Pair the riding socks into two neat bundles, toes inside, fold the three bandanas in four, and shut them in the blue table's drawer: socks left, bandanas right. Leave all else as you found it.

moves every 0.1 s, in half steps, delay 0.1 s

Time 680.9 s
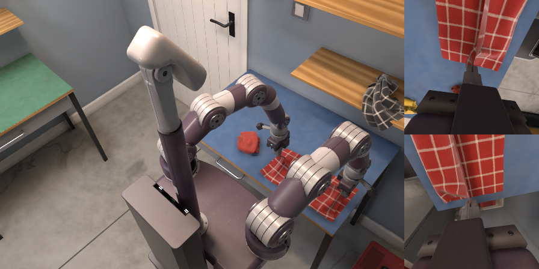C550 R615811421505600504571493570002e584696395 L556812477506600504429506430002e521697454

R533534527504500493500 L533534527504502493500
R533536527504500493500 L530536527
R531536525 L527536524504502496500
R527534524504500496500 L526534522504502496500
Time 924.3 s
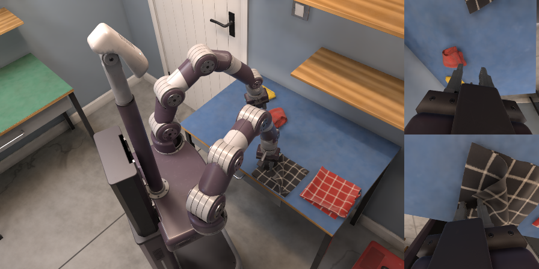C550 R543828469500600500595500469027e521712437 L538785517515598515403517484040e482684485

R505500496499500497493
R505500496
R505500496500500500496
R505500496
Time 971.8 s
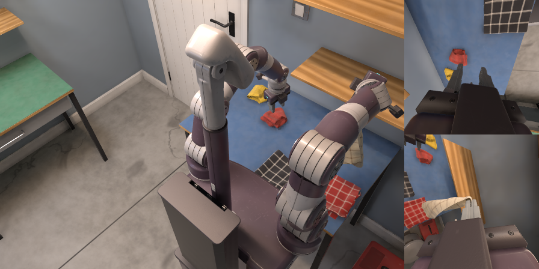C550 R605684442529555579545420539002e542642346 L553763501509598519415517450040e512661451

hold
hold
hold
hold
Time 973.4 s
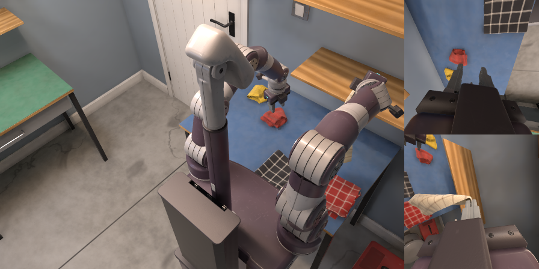C550 R605684442529555579545420539002e542642346 L553763501509598519415517450040e512661451

hold
hold
hold
hold
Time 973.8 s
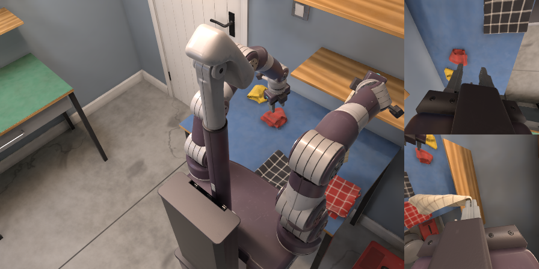C550 R605684442529555579545420539002e542642346 L553763501509598519415517450040e512661451

hold
hold
hold
hold
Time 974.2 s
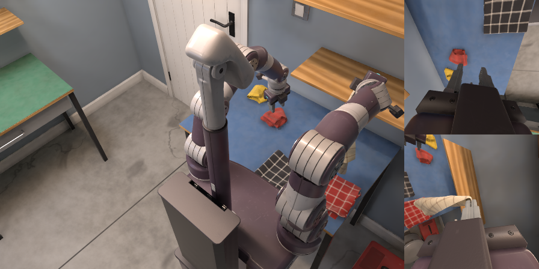C550 R605684442529555579545420539002e542642346 L553763501509598519415517450040e512661451

hold
hold
hold
hold
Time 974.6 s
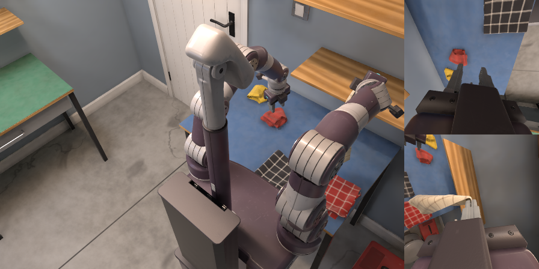C550 R605684442529555579545420539002e542642346 L553763501509598519415517450040e512661451

hold
hold
hold
hold
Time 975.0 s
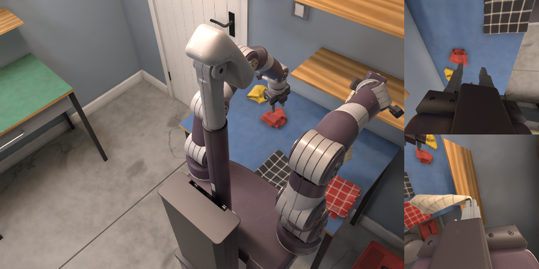C550 R605684442529555579545420539002e542642346 L553763501509598519415517450040e512661451

hold
hold
hold
hold
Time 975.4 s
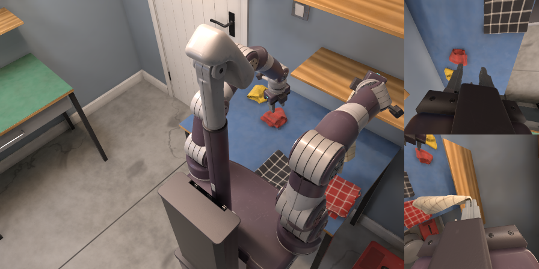C550 R605684442529555579545420539002e542642346 L553763501509598519415517450040e512661451

hold
hold
hold
hold
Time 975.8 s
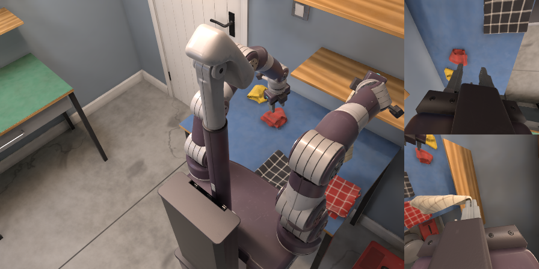C550 R605684442529555579545420539002e542642346 L553763501509598519415517450040e512661451

hold
hold
hold
hold
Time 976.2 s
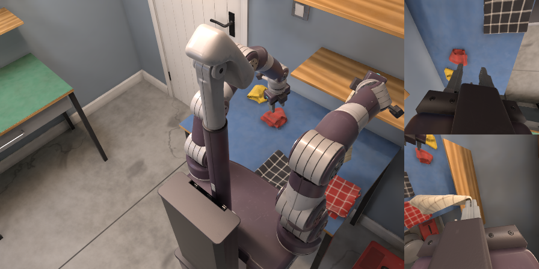C550 R605684442529555579545420539002e542642346 L553763501509598519415517450040e512661451

hold
hold
hold
hold
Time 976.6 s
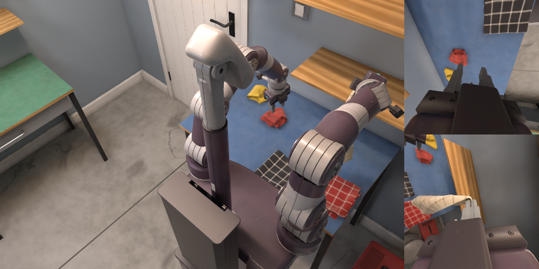C550 R605684442529555579545420539002e542642346 L553763501509598519415517450040e512661451

hold
hold
hold
B499503500
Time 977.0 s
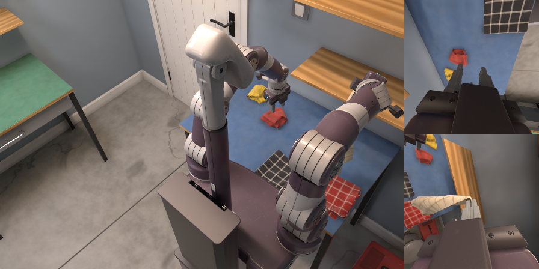C550 R605684442529555579545420539002e542642346 L553763501509598519415517450040e512661451

B498511500
B496521500
B495531499
B493540499
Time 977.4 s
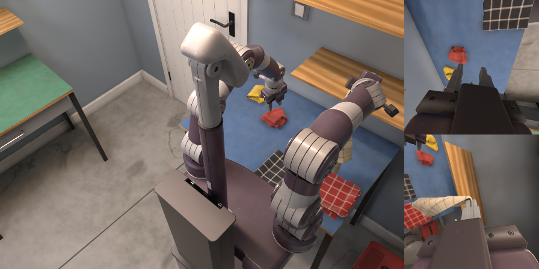C550 R599685446529554579545420539002e535642351 L547762505508598520415517450040e505661456

B491548500
B490554500
B489559499
B489563499
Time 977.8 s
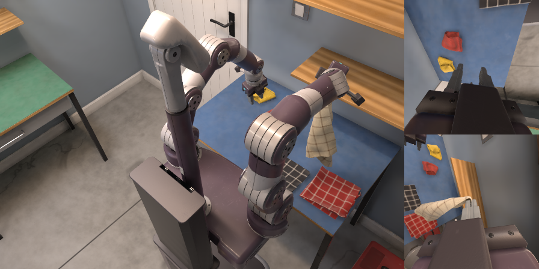C550 R579685460529555579545420539002e516642364 L527763519509598519415517451040e486661469

B488566499
R496498501 B488567499
B488566499
B488564499
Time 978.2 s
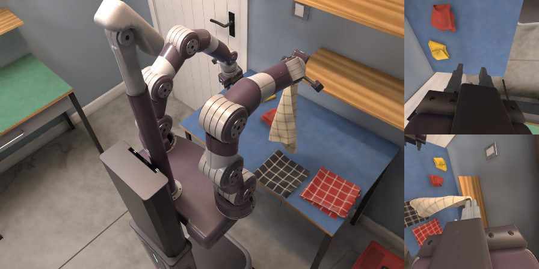C550 R555684476529555578545420539002e491642380 L503763535509598519415517451040e462661486

B489560499
B490555499
B491548500
B493541500
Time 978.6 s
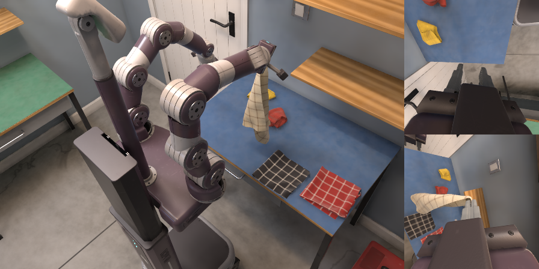C550 R534684490530555578545420539002e471642394 L483763549509598519415517451040e442661499

B494532500
B496523499
B498513499
hold
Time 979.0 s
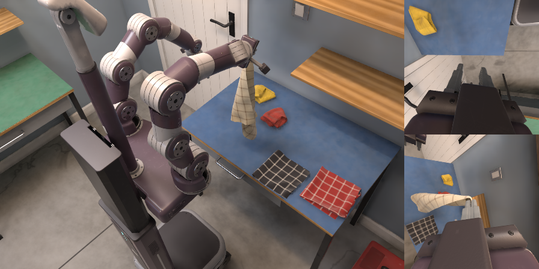C550 R525684496530555578545420539002e462642400 L474763555509598519415518451040e433661506

hold
hold
hold
hold
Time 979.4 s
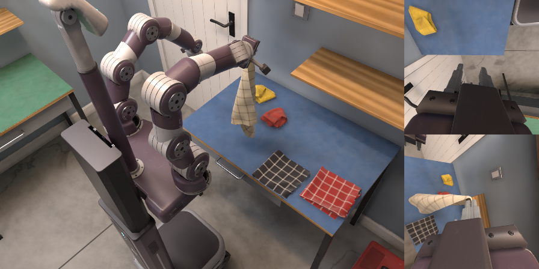C550 R526685495530555578546420539002e462642400 L475763555509598519414517451040e433661506

hold
hold
hold
hold
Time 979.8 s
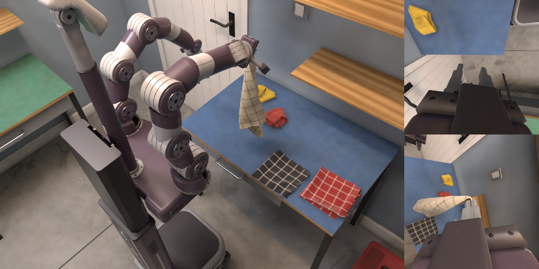C550 R526684496530555578546420539002e462642400 L474763555509598519415517451040e433661506

hold
hold
hold
hold
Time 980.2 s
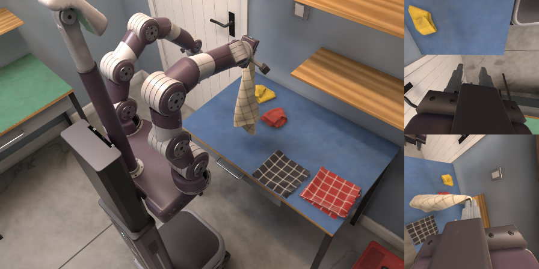C550 R526684496530555578546420539002e462642400 L474763555509598519414517451040e433661506

hold
hold
hold
hold
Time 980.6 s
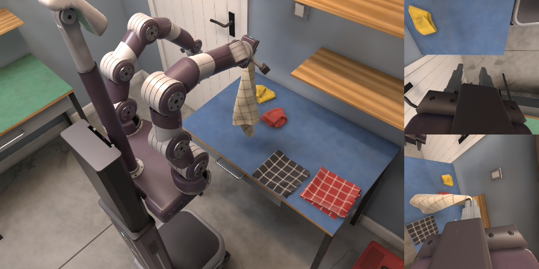C550 R526684496530555578546420539002e462642400 L475763555509598519414517451040e433661506

hold
hold
hold
hold
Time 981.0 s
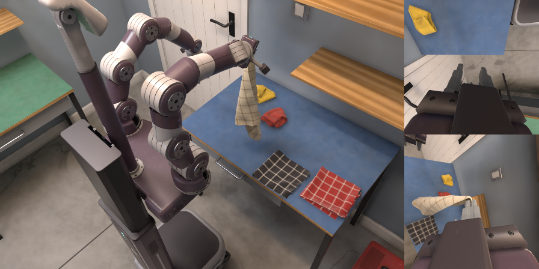C550 R526684496530555578546420539002e462642400 L475763555509598519414517451040e433661506

hold
hold
hold
hold
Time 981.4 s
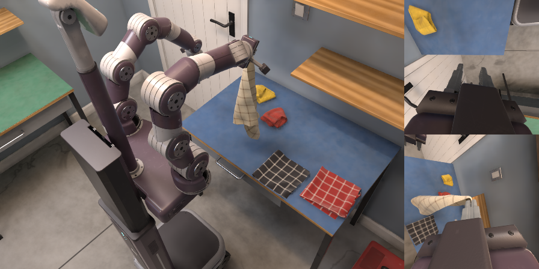C550 R526684496530555578546420539002e462642400 L475763555509598519414517451040e433661506

hold
hold
hold
hold
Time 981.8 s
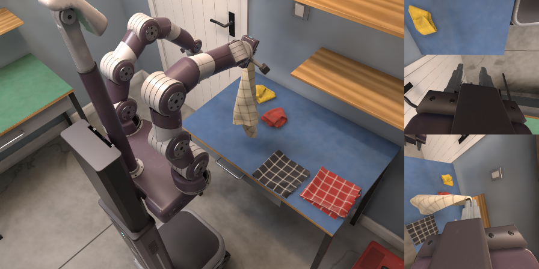C550 R526684496530555578546420539002e462642400 L475763555509598519414517451040e433661506

hold
hold
hold
hold
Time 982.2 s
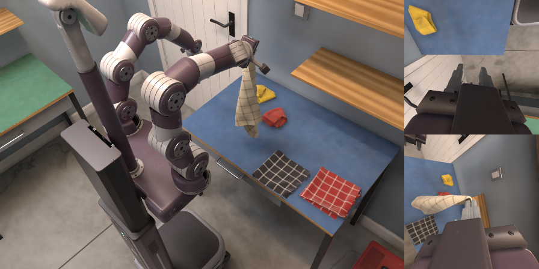C550 R526684496530555578546420539002e462642400 L475763555509598519414517451040e433661506

hold
hold
hold
hold
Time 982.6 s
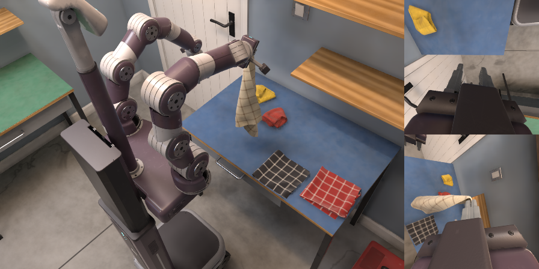C550 R526684496530555578546420539002e462642400 L475763555509598519414517451040e433661506

hold
hold
hold
hold
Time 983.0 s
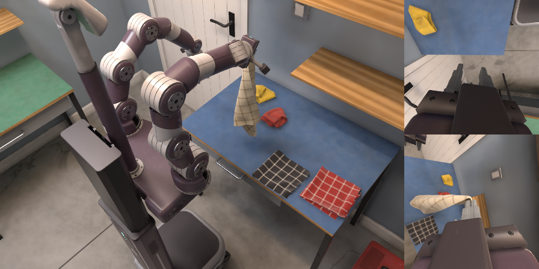C550 R526684496530555578546420539002e462642400 L475763555509598519414517451040e433661506

hold
hold
hold
hold
